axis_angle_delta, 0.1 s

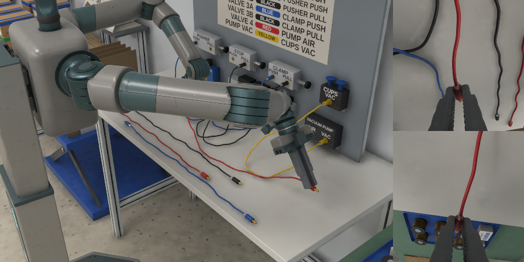R 599 -551 98, 6 -57 -82, 100 10 1, 13. L 534 128 81, -1 57 -82, -100 -1 0, 13. Base. Camera -260 -1380 979, 43 75 -51, 86 -51 -3

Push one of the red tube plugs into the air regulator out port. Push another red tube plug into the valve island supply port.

right position: 1.6 4.8 5.4; rotation: 0.00 0.07 1.00 4.5; gripper: 0.0
left position: 1.1 0.6 4.7; rotation: 0.02 -0.02 -1.00 7.9; gripper: 0.0
base: 0.0 0.0 0.0
